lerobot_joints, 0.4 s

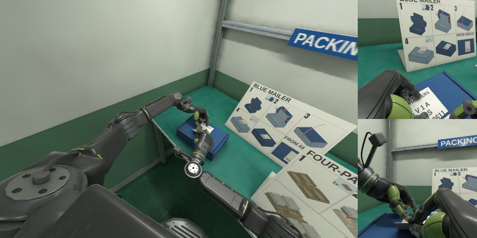R joints 35 0 -81 81 127 73 -51, 517 132 101, 75 43 -51, 67 -43 61, 0, tips 15 40 124, 24 48 125, 6 53 125, -10 43 56, -22 42 51. L joints 56 29 -53 52 105 -61 -18, 590 129 89, -33 -55 -77, -85 52 0, 16, tips 16 -24 124, 16 -68 125, 7 -43 74, -10 -40 67, -21 -39 60. Torso joints 456. Base. Camera 96 39 628, 63 31 -71, 45 -89 0
{"right_j1.pos": 35.2, "right_j2.pos": 0.4, "right_j3.pos": -80.9, "right_j4.pos": 81.3, "right_j5.pos": 126.5, "right_j6.pos": 72.7, "right_j7.pos": -50.9, "right_grip.pos": 0, "right_thumb_x.pos": 14.5, "right_thumb_y.pos": 39.9, "right_thumb_z.pos": 123.9, "right_index_x.pos": 23.6, "right_index_y.pos": 48.2, "right_index_z.pos": 124.9, "right_middle_x.pos": 5.7, "right_middle_y.pos": 53.1, "right_middle_z.pos": 125.3, "right_ring_x.pos": -10.0, "right_ring_y.pos": 42.6, "right_ring_z.pos": 56.2, "right_little_x.pos": -21.9, "right_little_y.pos": 41.9, "right_little_z.pos": 50.7, "left_j1.pos": 56.1, "left_j2.pos": 28.8, "left_j3.pos": -53.2, "left_j4.pos": 52.2, "left_j5.pos": 104.7, "left_j6.pos": -61.3, "left_j7.pos": -17.5, "left_grip.pos": 17, "left_thumb_x.pos": 15.7, "left_thumb_y.pos": -24.5, "left_thumb_z.pos": 124.2, "left_index_x.pos": 15.9, "left_index_y.pos": -67.7, "left_index_z.pos": 125.4, "left_middle_x.pos": 6.6, "left_middle_y.pos": -43.2, "left_middle_z.pos": 74.5, "left_ring_x.pos": -9.9, "left_ring_y.pos": -40.0, "left_ring_z.pos": 66.5, "left_little_x.pos": -21.5, "left_little_y.pos": -39.2, "left_little_z.pos": 59.9, "t1.pos": 456.4, "forward.pos": 0.0, "left.pos": 0.0, "turn_left.pos": 0.0}

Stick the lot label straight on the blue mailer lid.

{"right_j1.pos": 35.3, "right_j2.pos": 0.5, "right_j3.pos": -80.8, "right_j4.pos": 81.8, "right_j5.pos": 126.7, "right_j6.pos": 72.8, "right_j7.pos": -51.1, "right_grip.pos": 0, "right_thumb_x.pos": 15.0, "right_thumb_y.pos": 41.9, "right_thumb_z.pos": 123.4, "right_index_x.pos": 23.1, "right_index_y.pos": 47.7, "right_index_z.pos": 124.9, "right_middle_x.pos": 5.7, "right_middle_y.pos": 52.6, "right_middle_z.pos": 124.8, "right_ring_x.pos": -10.1, "right_ring_y.pos": 42.4, "right_ring_z.pos": 56.1, "right_little_x.pos": -21.4, "right_little_y.pos": 41.4, "right_little_z.pos": 51.0, "left_j1.pos": 55.4, "left_j2.pos": 28.0, "left_j3.pos": -53.1, "left_j4.pos": 50.7, "left_j5.pos": 104.5, "left_j6.pos": -61.0, "left_j7.pos": -19.0, "left_grip.pos": 19, "left_thumb_x.pos": 14.3, "left_thumb_y.pos": -23.6, "left_thumb_z.pos": 124.2, "left_index_x.pos": 14.3, "left_index_y.pos": -70.7, "left_index_z.pos": 125.2, "left_middle_x.pos": 6.6, "left_middle_y.pos": -43.2, "left_middle_z.pos": 74.6, "left_ring_x.pos": -9.9, "left_ring_y.pos": -40.0, "left_ring_z.pos": 66.6, "left_little_x.pos": -21.3, "left_little_y.pos": -39.7, "left_little_z.pos": 59.2, "t1.pos": 456.3, "forward.pos": 0.0, "left.pos": 0.0, "turn_left.pos": 0.0}
